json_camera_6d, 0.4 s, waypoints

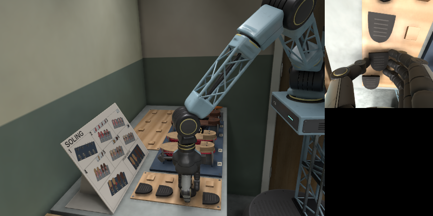R 94 302 890, 7 93 36, 18 -37 91, 45, tips 0 -35 175, 30 33 178, 0 34 178, -30 23 176. Camera 604, -6 -94 -33
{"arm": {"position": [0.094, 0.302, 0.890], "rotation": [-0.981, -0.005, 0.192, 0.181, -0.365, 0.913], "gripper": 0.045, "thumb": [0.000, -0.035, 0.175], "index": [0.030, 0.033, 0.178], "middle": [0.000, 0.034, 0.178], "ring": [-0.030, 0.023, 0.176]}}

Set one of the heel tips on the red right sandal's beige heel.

{"arm": {"position": [0.094, 0.278, 0.885], "rotation": [-0.981, -0.005, 0.192, 0.181, -0.366, 0.913], "gripper": 0.030, "thumb": [0.000, -0.019, 0.170], "index": [0.030, 0.021, 0.175], "middle": [0.000, 0.020, 0.175], "ring": [-0.030, 0.021, 0.176]}}
